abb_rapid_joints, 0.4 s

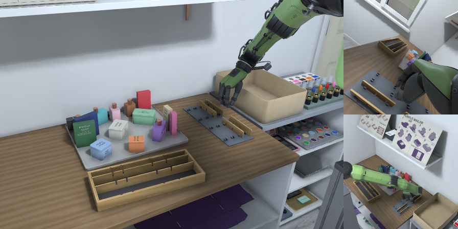R joints -55 54 26 74 46, -37 -618 110, 8 4 -100, 98 19 8, 11, tips 15 34 124, 23 60 125, 6 60 125, -10 40 66. Torso joints 863. Base. Camera 605 319 662, -34 -81 -48, -93 38 2
MoveAbsJ [-55.2,53.8,26.1,74.2,45.9], vmax, fine, tool0;
g_MoveTo 10.9;
Set_thumb [14.8,33.9,124.4];
Set_index [23.3,59.8,125.3];
Set_middle [6.4,59.8,124.9];
Set_ring [-10.4,40.1,66.0];
Set_torso [862.8];
Set_base [0.0,0.0,0.0];

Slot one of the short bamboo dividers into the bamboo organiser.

MoveAbsJ [-56.5,50.9,36.6,58.8,45.5], vmax, fine, tool0;
g_MoveTo 11.0;
Set_thumb [14.9,33.8,124.4];
Set_index [23.1,59.7,125.3];
Set_middle [6.4,59.7,124.9];
Set_ring [-10.4,40.1,65.9];
Set_base [0.3,0.0,0.0];
